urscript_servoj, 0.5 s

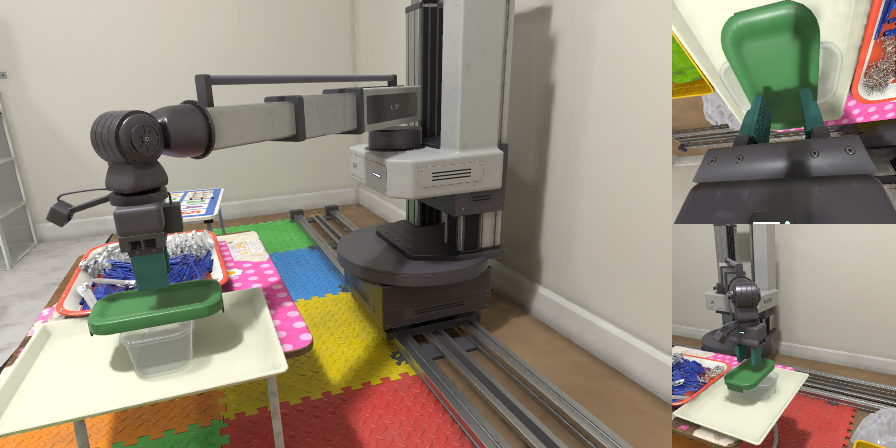R joints -40 178 178 0 -90 39, 630 483 117, 0 0 -100, 1 -100 0, 38. Torso joints 160. Camera 543 1091 345, -27 -92 -29, -95 29 -5
servoj([-0.6941, 0.178, 0.178, -0.0005, -1.5737, 0.6834])
rq_move(151)
set_torso([0.160])

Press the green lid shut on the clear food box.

servoj([-0.6992, 0.178, 0.178, -0.0004, -1.5737, 0.6972])
set_torso([0.159])
